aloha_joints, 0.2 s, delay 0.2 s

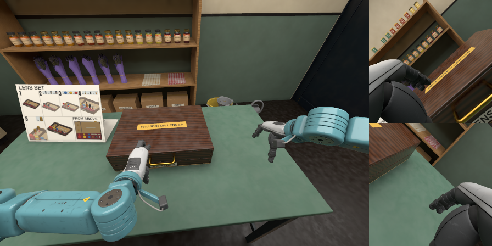R joints 87 79 -94 128 -130 61 -119, 437 -324 183, 0 0 -100, 100 0 0, 96, tips 15 -12 123, 21 101 126, 4 107 126. L joints 53 35 -86 139 -14 -102 84, 410 99 168, 46 0 -89, -89 0 -46, 96, tips 15 12 123, 22 -104 125, 4 -106 125. Torso joints 372. Base. Head -5 42. Camera 131 -7 595, 74 -6 -67, -9 -100 0
[0.927, 0.617, -1.509, 2.423, -0.252, -1.786, 1.467, 1.00, 0.015, 0.012, 0.123, 0.022, -0.104, 0.125, 0.004, -0.106, 0.125, 1.527, 1.379, -1.638, 2.240, -2.263, 1.058, -2.083, 1.00, 0.015, -0.012, 0.123, 0.021, 0.101, 0.126, 0.004, 0.107, 0.126, 0.372, 0.000, 0.000, 0.000, -0.086, 0.734]

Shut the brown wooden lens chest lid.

[1.041, 0.671, -1.287, 2.485, 0.253, -1.843, 1.412, 1.00, 0.015, 0.012, 0.123, 0.022, -0.106, 0.125, 0.004, -0.106, 0.125, 1.526, 1.379, -1.639, 2.240, -2.265, 1.058, -2.081, 1.00, 0.015, -0.011, 0.123, 0.021, 0.105, 0.124, 0.004, 0.107, 0.126, 0.372, 0.000, 0.000, 0.000, -0.084, 0.733]
